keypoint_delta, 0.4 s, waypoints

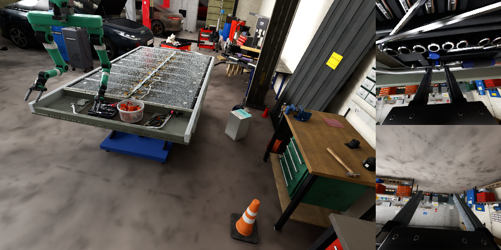R -1196 826 1392, -10 56 -82, 99 0 -12, 80. L -804 1012 1613, -15 71 -69, 98 0 -21, 31. Base. Camera 1064, 5 56 82, 100 -9 0

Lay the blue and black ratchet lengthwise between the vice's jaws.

R500500500 L512362479484467478544468461 B500500500
